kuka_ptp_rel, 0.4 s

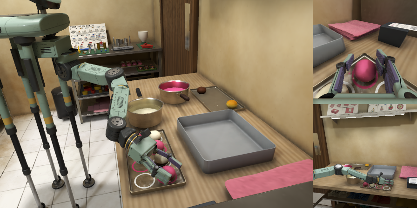R joints 27 91 103 60 -24 -52 91, 782 -670 40, 79 -51 -34, -54 -84 0, 61. Torso joints 595. Base. Camera 780 -1249 556, -5 90 -43, 100 3 -5

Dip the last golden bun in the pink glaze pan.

PTP_REL {A1 -4.63, A2 6.02, A3 -2.36, A4 4.70, A5 -6.82, A6 -1.22, A7 4.46}
